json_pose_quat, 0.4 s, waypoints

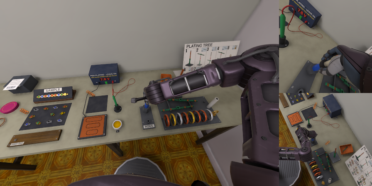R 435 11 124, -1 1 -100, 98 18 -1, 23, tips 11 22 105, 21 54 106, 5 60 106, -8 33 55, -18 33 50. Base. Head 7 51. Camera 127 9 563, 63 8 -78, 13 -99 0
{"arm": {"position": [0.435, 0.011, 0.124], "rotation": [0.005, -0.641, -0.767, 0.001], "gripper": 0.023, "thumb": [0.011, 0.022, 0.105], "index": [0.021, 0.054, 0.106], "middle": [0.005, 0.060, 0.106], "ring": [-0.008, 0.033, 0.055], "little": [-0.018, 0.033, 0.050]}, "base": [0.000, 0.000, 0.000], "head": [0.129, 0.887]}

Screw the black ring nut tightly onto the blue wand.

{"arm": {"position": [0.437, 0.010, 0.124], "rotation": [-0.001, -0.922, -0.387, 0.002], "gripper": 0.004, "thumb": [0.015, 0.043, 0.097], "index": [0.019, 0.042, 0.102], "middle": [0.005, 0.048, 0.101], "ring": [-0.008, 0.033, 0.052], "little": [-0.018, 0.033, 0.048]}}
